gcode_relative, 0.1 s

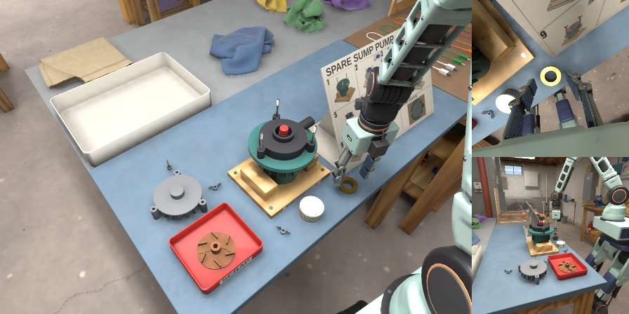R 361 -195 58, 1 0 -100, -23 -97 0, 66. Base. Camera 65 292 724, 57 -30 -76, -50 -87 -3

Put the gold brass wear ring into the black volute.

G91 G1 X-0.1 Y-0.3 Z0.5
